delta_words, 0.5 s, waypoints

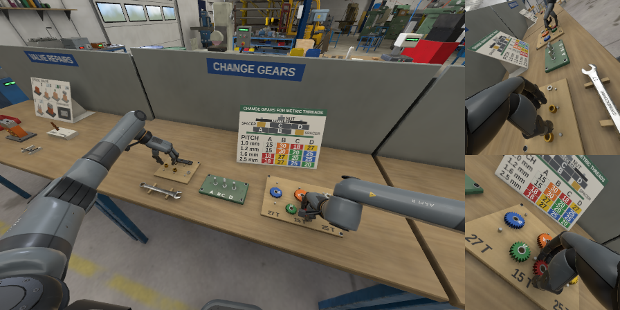R 290 573 302, 0 100 0, 22 -1 98, 32, tips 17 21 123, 25 68 125, 6 71 125, -13 40 62. L -315 528 535, -1 100 -1, -99 -1 -11, 36, tips 17 -20 124, 26 -73 125, 6 -73 124, -13 -40 67. Base. Head 7 42. Camera 601, 0 67 74, 100 0 0

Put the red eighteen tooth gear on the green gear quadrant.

R left 6 up 48 away 1 close 14t501512498i500495499m500493498r500501496 L right 0 open 1t500500500i500500500m500500500r500500501 B500500500 E501500
